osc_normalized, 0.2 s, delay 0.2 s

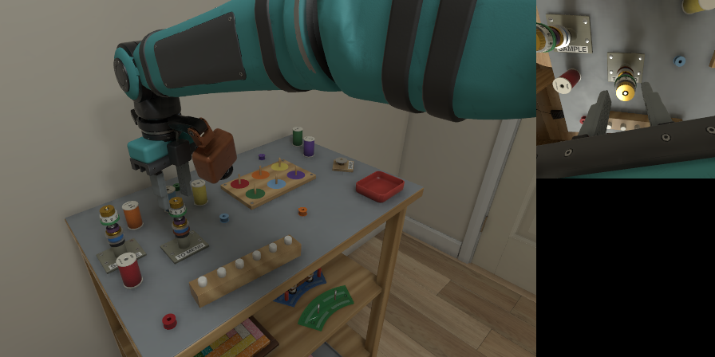R 700 0 123, 0 0 -100, 25 -97 0, 42. Camera 183 214 456, 66 -56 -50, -66 -75 -3

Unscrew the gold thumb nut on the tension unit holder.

[-0.003, -0.005, -0.001, 0.000, 0.000, 0.000, 0.24]
